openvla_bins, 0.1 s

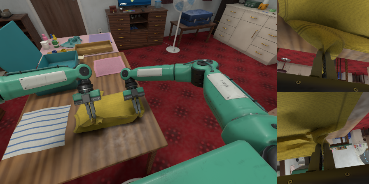R -2 102 629, 26 95 -17, 95 -22 22, 4. L -214 116 555, 18 97 15, 95 -21 21, 4. Base. Head -18 46. Camera 572, 0 -70 -72

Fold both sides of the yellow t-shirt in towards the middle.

129 129 125 126 129 127 14 131 131 120 127 128 128 13 128 128 128 128 128
